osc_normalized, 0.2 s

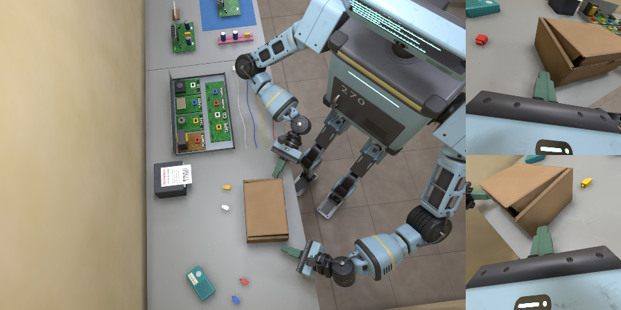R 376 -98 37, 85 22 -48, 19 -98 -11, 0. L 556 115 36, 29 -83 -47, -93 -36 6, 0. Base. Camera 770 141 1222, -26 -32 -91, -72 69 -4

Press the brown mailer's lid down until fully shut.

[0.026, 0.035, 0.007, 0.000, 0.000, 0.000, 1.00, -0.040, -0.038, -0.001, -0.001, 0.000, -0.008, 1.00, 0.000, 0.000, 0.000]
